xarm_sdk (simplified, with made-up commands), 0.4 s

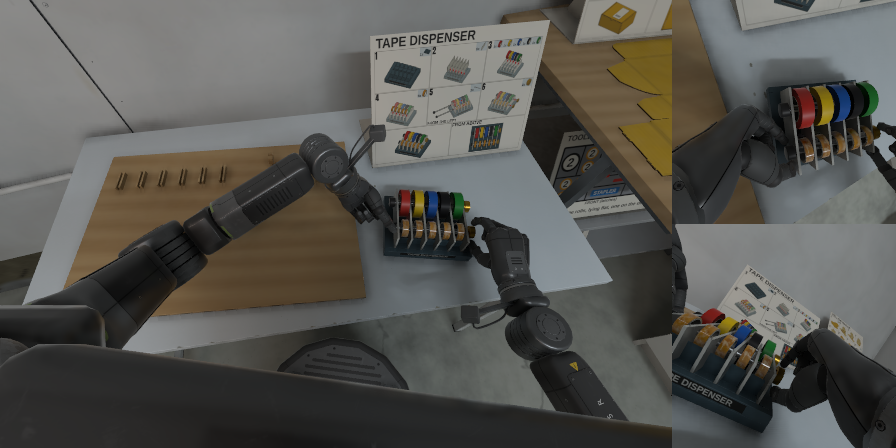R 408 -243 64, 70 18 -69, 70 4 72, 18, tips 15 24 125, 15 70 125, 6 44 72, -10 41 65, -22 39 59. L 411 -66 63, -50 -69 -52, -69 -4 72, 15, tips 15 -26 125, 15 -68 125, 7 -43 73, -10 -40 64, -22 -41 57. Base. Head 7 58. Camera 76 7 621, 50 7 -87, 12 -99 -1
right.set_servo_cartesian([408.0, -243.0, 63.8, 134.0, -5.6, 98.8])
right.set_gripper_position(158)
right.move_thumb(14.6, 24.3, 124.6)
right.move_index(15.1, 70.0, 125.2)
right.move_middle(6.1, 44.2, 72.4)
right.move_ring(-9.8, 40.6, 65.4)
right.move_little(-21.6, 38.9, 58.9)
left.set_servo_cartesian([411.1, -65.7, 62.8, 125.9, -27.5, -54.2])
left.set_gripper_position(131)
left.move_thumb(15.0, -25.9, 124.6)
left.move_index(15.4, -68.1, 125.4)
left.move_middle(6.6, -43.2, 73.0)
left.move_ring(-10.1, -39.5, 64.0)
left.move_little(-22.4, -40.6, 57.0)
base.move(0.0, 0.0, 0.0)
head.move(7.2, 57.8)

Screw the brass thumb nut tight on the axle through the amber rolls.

right.set_servo_cartesian([409.0, -242.9, 62.9, 134.0, -5.6, 98.4])
right.set_gripper_position(93)
right.move_thumb(15.6, 30.2, 124.6)
right.move_index(15.1, 66.0, 125.2)
right.move_middle(6.1, 43.2, 73.8)
right.move_ring(-9.8, 40.4, 64.9)
right.move_little(-20.6, 38.9, 59.8)
left.set_servo_cartesian([410.2, -66.7, 62.2, 125.8, -27.9, -54.2])
left.set_gripper_position(68)
left.move_thumb(15.0, -31.9, 124.6)
left.move_index(15.4, -63.4, 125.4)
left.move_middle(6.6, -43.3, 73.5)
left.move_ring(-10.1, -40.5, 66.5)
left.move_little(-21.2, -38.6, 59.2)
head.move(7.0, 57.8)
